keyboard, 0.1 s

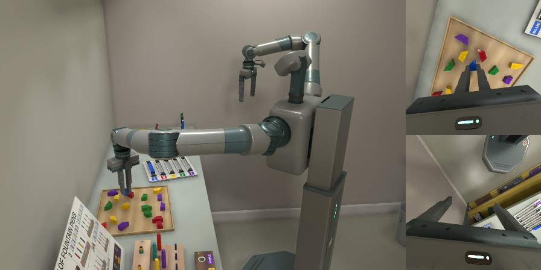R 259 582 2021, 0 100 0, -56 0 -83, 128. L -335 824 1371, 0 100 0, 76 0 65, 19. Base. Camera 886, 0 38 93, 100 0 0

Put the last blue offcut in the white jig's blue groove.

L> d2 r2 w14 q6 x19
